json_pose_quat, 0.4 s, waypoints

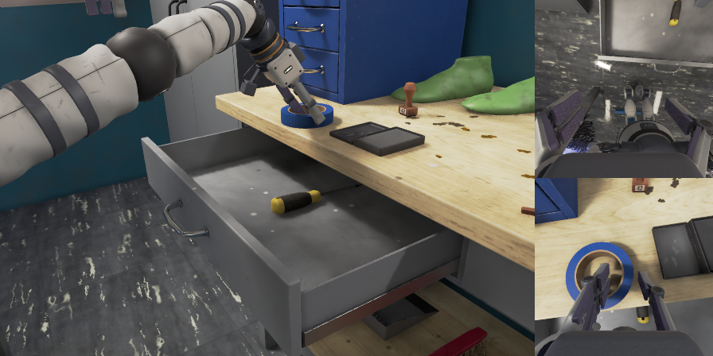R 690 -59 913, 56 -7 -83, -21 -98 -5, 46. L 383 135 1110, 0 0 -100, 0 -100 0, 120. Camera 154 -715 1152, 50 76 -41, 83 -56 -5
{"right": {"position": [0.690, -0.059, 0.913], "rotation": [0.005, 0.949, -0.107, 0.295], "gripper": 0.046}, "left": {"position": [0.383, 0.135, 1.110], "rotation": [0.001, 1.000, 0.000, 0.001], "gripper": 0.120}}

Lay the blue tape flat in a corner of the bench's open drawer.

{"right": {"position": [0.661, -0.067, 0.910], "rotation": [-0.003, 0.969, -0.104, 0.225]}}
